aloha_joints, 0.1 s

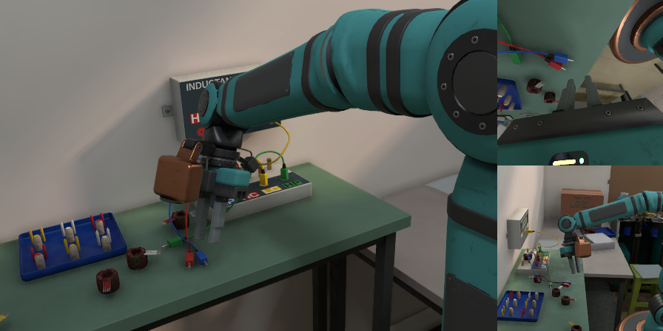R joints 11 -4 113 21 85 -127, 560 -14 73, -15 39 -91, -93 -37 -1, 19. Camera -65 363 488, 74 -56 -37, -63 -78 -6
[0.192, -0.068, 1.974, 0.366, 1.476, -2.220, 0.18]

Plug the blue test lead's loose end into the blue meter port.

[0.134, 0.006, 1.924, 0.239, 1.584, -2.603, 0.18]
